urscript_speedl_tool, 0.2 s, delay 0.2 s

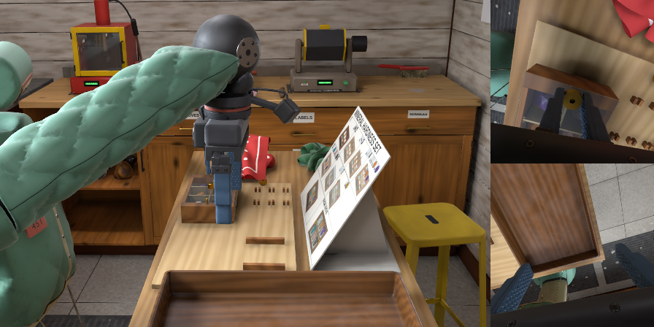R -26 312 735, 0 100 0, -10 0 -100, 110. L -95 547 1490, 0 100 0, 100 0 5, 23. Camera 628, 0 34 94, 100 1 0

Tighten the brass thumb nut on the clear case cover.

speedl(in_tool([0.000, 0.000, 0.000, 0.00, 0.00, 0.00]), a=5) # right
rq_move(0) # right
speedl(in_tool([0.000, 0.000, 0.000, 0.00, 0.00, 1.80]), a=5) # left
rq_move(217) # left
